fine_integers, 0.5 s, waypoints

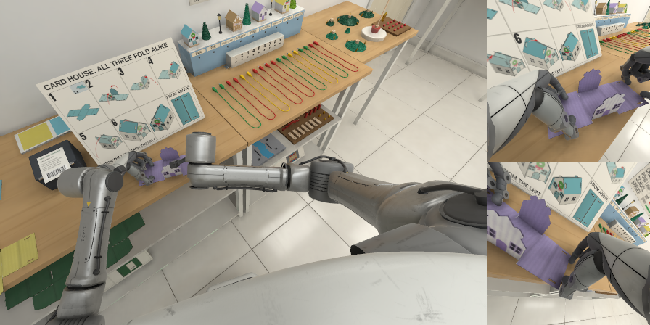R 595 -26 804, 0 -10 -99, 100 -2 0, 17, tips 16 28 122, 17 74 123, 7 47 80, -11 44 71. L 597 159 806, -3 -54 -84, -100 3 2, 23, tips 15 -23 121, 17 -78 122, 7 -47 78, -11 -44 70. Base. Head -17 56. Camera 121 -21 1460, 53 -16 -83, -29 -96 0
59523,-2607,80384,21875,21481,-1102,1682,1589,2751,12222,1743,7409,12295,675,4697,8006,-1056,4369,7136,59715,15862,80560,18658,-19048,5255,2332,1521,-2292,12149,1707,-7767,12237,665,-4720,7817,-1061,-4382,6981,0,0,0,-2991,9777

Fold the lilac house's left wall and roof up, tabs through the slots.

59498,-2193,81955,22088,21783,-586,1735,1593,2675,12223,1747,7425,12391,668,4628,8025,-1051,4360,7069,59703,15817,80209,18640,-19021,5223,2778,1451,-2100,12206,1621,-8121,12381,667,-4721,7828,-1062,-4404,6971,4,0,0,-2985,9778
